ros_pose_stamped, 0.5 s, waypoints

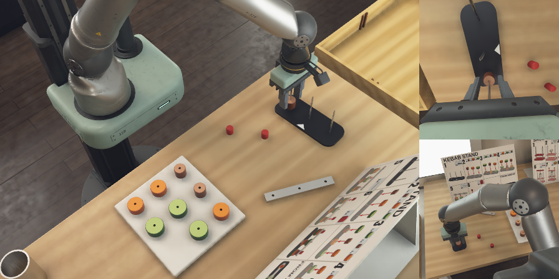R 408 326 858, 0 0 -100, 0 -100 0, 39. Camera 905 -278 1781, -48 33 -81, 65 76 -7
pose: {position: {x: 0.4082, y: 0.3258, z: 0.8584}, orientation: {x: -1.000, y: 0.000, z: 0.001, w: 0.000}}
gripper: {position: 0.0391}

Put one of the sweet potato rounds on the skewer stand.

pose: {position: {x: 0.4172, y: 0.3003, z: 0.9522}, orientation: {x: -1.000, y: 0.000, z: -0.001, w: 0.001}}
gripper: {position: 0.0421}
